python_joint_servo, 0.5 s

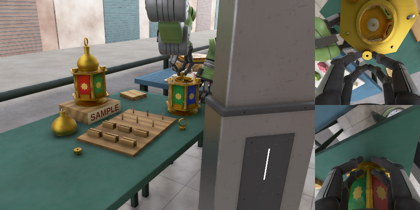R joints -15 -20 48 63 164 114 -43, 393 -17 42, -13 35 -93, -93 -36 0, 17, tips 19 -17 147, 18 17 147, -18 17 147, -18 -18 147. L joints -23 -26 64 73 128 133 69, 437 60 163, 11 1 -99, -11 99 0, 16, tips 18 15 145, 18 -17 146, -18 -3 146, -18 7 146. Torso joints 811. Base. Camera -697 400 422, 92 -19 -34, -20 -98 0
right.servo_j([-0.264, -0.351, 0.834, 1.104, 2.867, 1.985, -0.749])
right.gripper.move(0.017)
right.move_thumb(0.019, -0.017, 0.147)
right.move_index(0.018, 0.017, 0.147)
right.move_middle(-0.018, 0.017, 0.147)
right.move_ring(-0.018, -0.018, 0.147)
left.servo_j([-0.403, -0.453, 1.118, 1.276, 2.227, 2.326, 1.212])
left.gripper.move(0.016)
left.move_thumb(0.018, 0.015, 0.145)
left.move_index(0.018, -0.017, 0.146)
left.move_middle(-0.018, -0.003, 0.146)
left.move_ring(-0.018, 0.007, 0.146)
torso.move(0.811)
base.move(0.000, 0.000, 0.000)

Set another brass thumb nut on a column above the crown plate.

right.servo_j([-0.268, -0.351, 0.822, 1.101, 2.868, 1.965, -0.741])
right.move_middle(-0.018, 0.024, 0.150)
right.move_ring(-0.018, -0.017, 0.147)
left.servo_j([-0.358, -0.515, 1.251, 1.156, 2.407, 2.261, 0.108])
left.gripper.move(0.001)
left.move_thumb(0.018, -0.003, 0.137)
left.move_index(0.018, 0.010, 0.133)
left.move_middle(-0.018, 0.025, 0.129)
left.move_ring(-0.018, -0.021, 0.129)
